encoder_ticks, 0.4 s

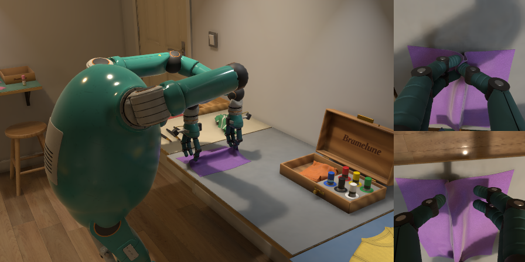R joints 111 22 -103 104 91 -60 13, 340 58 45, 0 0 -100, 1 100 0, 40, tips 0 -29 145, 12 28 147, -12 28 146. L joints 102 30 -99 70 -80 68 -32, 543 48 47, 0 3 -100, -1 -100 -3, 0, tips 0 6 146, 12 -6 148, -12 -5 145. Torso joints 461. Base. Camera -423 -1338 796, 46 81 -37, 87 -50 -2
3314,2296,878,3227,3087,1364,2199,40,0,-29,145,12,28,147,-12,28,146,3212,2393,925,2840,1138,2827,1680,0,0,6,146,12,-6,148,-12,-5,145,461,0,0,2048

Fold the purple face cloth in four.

3297,2262,858,3194,3077,1353,2201,40,0,-29,145,12,28,146,-12,28,146,3212,2393,925,2840,1137,2827,1680,0,0,-20,130,12,18,135,-12,12,136,461,0,0,2048
